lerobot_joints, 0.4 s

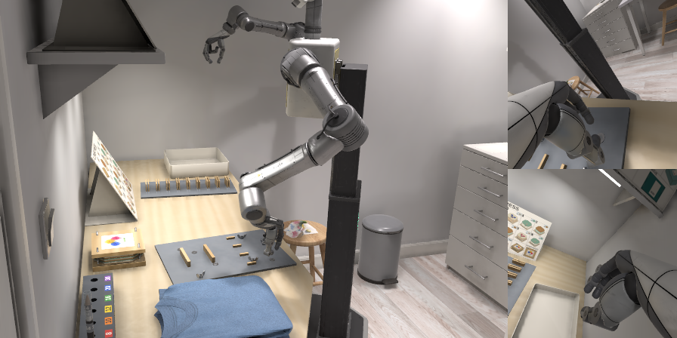R joints 52 95 -31 130 83 -71 46, 550 -366 552, 0 -1 -100, 99 17 0, 22, tips 15 32 134, 26 70 136, 7 70 135, -11 43 71. L joints -46 61 1 108 98 -72 -121, 78 505 42, -2 -6 -100, 26 96 -6, 9, tips 17 -32 122, 18 -69 124, 6 -47 80, -11 -43 72. Torso joints 905. Base. Camera -171 1937 772, 21 -93 -30, -97 -23 2
{"right_j1.pos": 51.7, "right_j2.pos": 94.9, "right_j3.pos": -30.6, "right_j4.pos": 130.5, "right_j5.pos": 83.3, "right_j6.pos": -71.5, "right_j7.pos": 46.0, "right_grip.pos": 21, "right_thumb_x.pos": 15.5, "right_thumb_y.pos": 31.9, "right_thumb_z.pos": 134.0, "right_index_x.pos": 26.0, "right_index_y.pos": 69.6, "right_index_z.pos": 135.6, "right_middle_x.pos": 7.1, "right_middle_y.pos": 70.1, "right_middle_z.pos": 135.2, "right_ring_x.pos": -11.1, "right_ring_y.pos": 43.4, "right_ring_z.pos": 71.4, "left_j1.pos": -45.7, "left_j2.pos": 61.2, "left_j3.pos": 1.0, "left_j4.pos": 108.2, "left_j5.pos": 97.6, "left_j6.pos": -72.4, "left_j7.pos": -121.1, "left_grip.pos": 9, "left_thumb_x.pos": 16.7, "left_thumb_y.pos": -32.3, "left_thumb_z.pos": 122.0, "left_index_x.pos": 18.2, "left_index_y.pos": -69.2, "left_index_z.pos": 123.7, "left_middle_x.pos": 6.4, "left_middle_y.pos": -46.7, "left_middle_z.pos": 80.2, "left_ring_x.pos": -11.0, "left_ring_y.pos": -43.3, "left_ring_z.pos": 71.7, "t1.pos": 904.7, "forward.pos": 0.0, "left.pos": 0.0, "turn_left.pos": 0.0}

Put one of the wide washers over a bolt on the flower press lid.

{"right_j1.pos": 51.7, "right_j2.pos": 94.9, "right_j3.pos": -30.6, "right_j4.pos": 130.4, "right_j5.pos": 83.3, "right_j6.pos": -71.5, "right_j7.pos": 45.9, "right_grip.pos": 21, "right_thumb_x.pos": 15.2, "right_thumb_y.pos": 31.2, "right_thumb_z.pos": 134.6, "right_index_x.pos": 26.0, "right_index_y.pos": 69.7, "right_index_z.pos": 135.6, "right_middle_x.pos": 7.3, "right_middle_y.pos": 70.3, "right_middle_z.pos": 135.4, "right_ring_x.pos": -11.1, "right_ring_y.pos": 43.4, "right_ring_z.pos": 71.5, "left_j1.pos": -44.2, "left_j2.pos": 59.8, "left_j3.pos": -0.6, "left_j4.pos": 106.6, "left_j5.pos": 96.2, "left_j6.pos": -71.7, "left_j7.pos": -121.3, "left_grip.pos": 9, "left_thumb_x.pos": 16.5, "left_thumb_y.pos": -32.4, "left_thumb_z.pos": 122.0, "left_index_x.pos": 18.0, "left_index_y.pos": -69.2, "left_index_z.pos": 123.7, "left_middle_x.pos": 6.4, "left_middle_y.pos": -46.7, "left_middle_z.pos": 80.2, "left_ring_x.pos": -11.0, "left_ring_y.pos": -43.2, "left_ring_z.pos": 72.0, "t1.pos": 904.6, "forward.pos": 0.0, "left.pos": -0.1, "turn_left.pos": 0.0}
